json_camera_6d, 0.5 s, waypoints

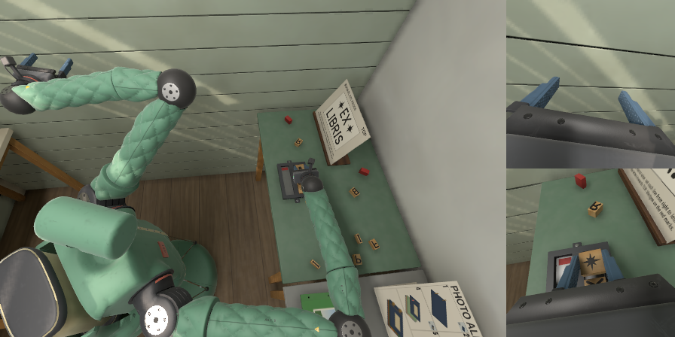R 233 -4 1165, -5 -38 92, 99 -12 0, 41. L -726 -391 850, 3 -85 52, 99 10 11, 110. Base. Camera 1947, 4 -46 -89
{"right": {"position": [0.233, -0.004, 1.165], "rotation": [-0.109, -0.919, -0.380, 0.993, -0.119, 0.004], "gripper": 0.041}, "left": {"position": [-0.726, -0.391, 0.850], "rotation": [0.145, -0.514, -0.845, 0.989, 0.103, 0.107], "gripper": 0.110}, "base": [0.000, 0.000, 0.000]}

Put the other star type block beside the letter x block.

{"right": {"position": [0.233, -0.005, 1.166], "rotation": [-0.108, -0.918, -0.381, 0.993, -0.119, 0.004], "gripper": 0.031}, "left": {"position": [-0.725, -0.391, 0.851], "rotation": [0.144, -0.514, -0.845, 0.989, 0.103, 0.106], "gripper": 0.110}, "base": [0.000, 0.000, 0.000]}
